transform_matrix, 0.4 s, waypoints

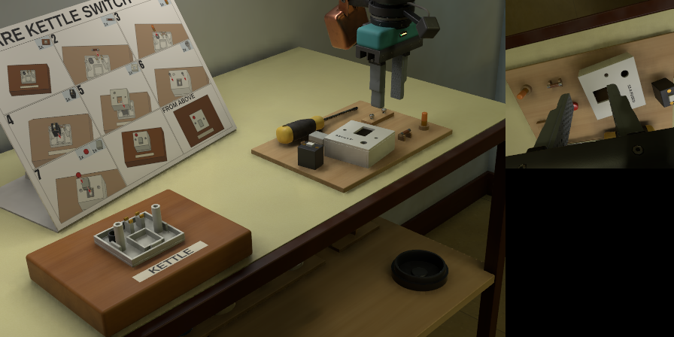R 594 -317 110, 0 1 -100, 4 100 1, 40. Camera -66 643 577, 64 -62 -46, -72 -70 -5
matrix: -0.999 0.043 0.003 0.594 0.043 0.999 0.009 -0.317 -0.003 0.009 -1.000 0.110; gripper: 0.040

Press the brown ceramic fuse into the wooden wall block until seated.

matrix: -0.999 0.044 -0.003 0.598 0.044 0.999 0.002 -0.390 0.003 0.002 -1.000 0.079
